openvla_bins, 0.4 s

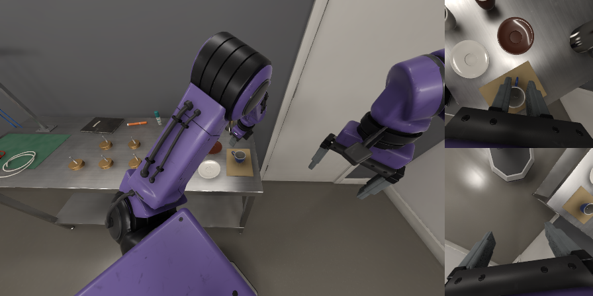R 263 65 339, 0 69 73, -69 -52 50, 94. L 59 -33 706, -25 48 84, 65 -55 52, 30. Camera 614, 0 -69 -73

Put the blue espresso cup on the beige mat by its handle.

128 128 128 128 128 128 255 129 122 120 128 128 128 80
